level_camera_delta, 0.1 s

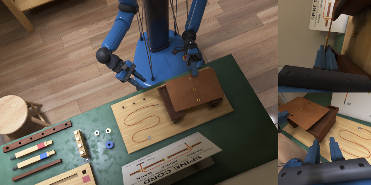R -114 1193 531, 70 60 -38, -48 0 -88, 28. L 149 1237 584, 6 1 -100, 0 100 1, 5. Base. Camera 1375, -10 92 37, 99 10 0

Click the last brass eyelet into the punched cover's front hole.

R500500500 L541499515499491500495 B500500500
